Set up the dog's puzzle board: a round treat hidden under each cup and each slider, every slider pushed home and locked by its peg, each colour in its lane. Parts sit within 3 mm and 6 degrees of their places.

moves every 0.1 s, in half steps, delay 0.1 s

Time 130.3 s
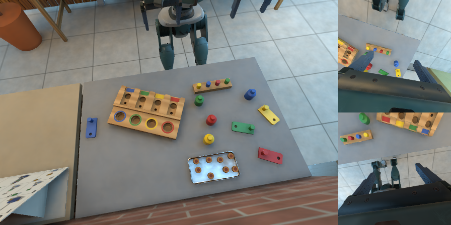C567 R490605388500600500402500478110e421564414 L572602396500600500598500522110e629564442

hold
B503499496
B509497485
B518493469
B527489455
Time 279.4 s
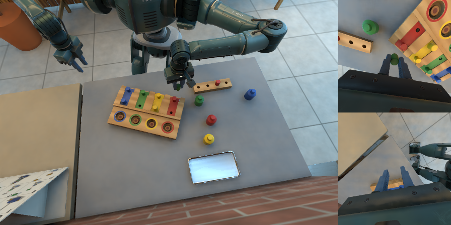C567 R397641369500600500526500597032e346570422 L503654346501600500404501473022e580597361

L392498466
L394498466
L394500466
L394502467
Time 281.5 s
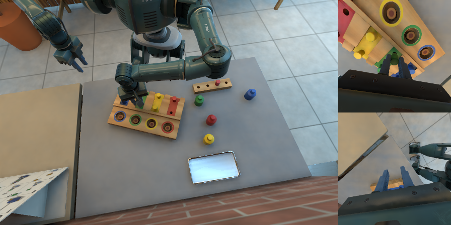C567 R397640369500600500526500597032e346570422 L459664332500600500404500473022e533598336

L500510500
L500510500
L500512500
L500510500
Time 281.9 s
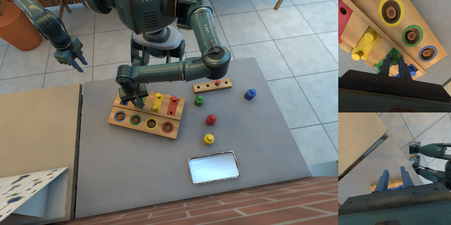C567 R397640369500600500526500597032e346570422 L459666333500600500404500473022e533599336

L500510500
L500510500
L500510500
L500510500
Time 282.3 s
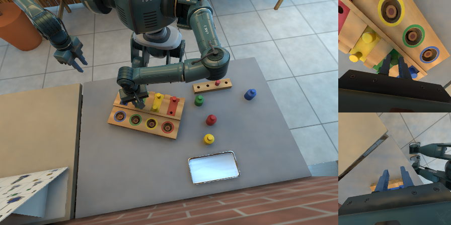C567 R397640369500600500526500597032e346570422 L459668333500600500404500473022e533600336

L498508501
hold
hold
hold
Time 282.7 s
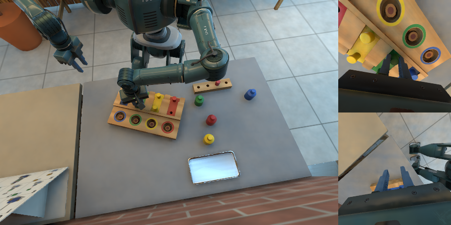C567 R397640369500600500526500597032e346570422 L459670333500600499404500473022e533601336

L502500499500500500510
hold
L500500500
hold
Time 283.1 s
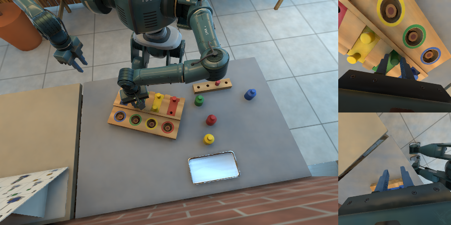C567 R397640369500600500526500597032e346570422 L459670333500600499404500473032e533601336

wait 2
L500476500
L505452503
L526440508503500501500
L554446518
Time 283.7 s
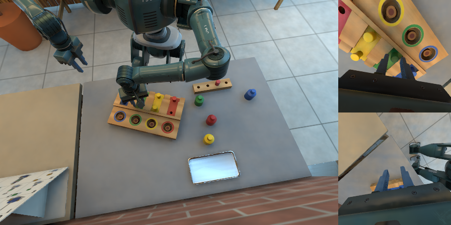C567 R397640369500600500526500597032e346570422 L459665333500600499404500473032e533599336

L582462526503500501500
L599482533504502501506
L606496534
L606504534504500501500e604502552
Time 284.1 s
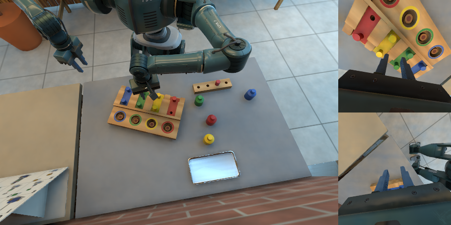C567 R397640369500600500526500597032e346570422 L475656338499600502404499473038e550596341

L606508534506500500500
L607510536506500500500
L607510536
L606510534504500501500
